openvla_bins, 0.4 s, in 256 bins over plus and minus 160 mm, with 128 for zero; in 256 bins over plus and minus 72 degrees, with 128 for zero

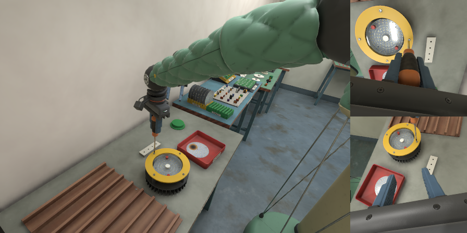R -6 -91 880, -16 96 -22, -99 -15 6, 50. L -78 45 725, -9 84 53, -62 -47 63, 27. Base. Camera 658, 9 -84 -53

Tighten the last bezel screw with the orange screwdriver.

128 128 128 128 128 128 115 128 128 128 132 93 106 1 128 128 128
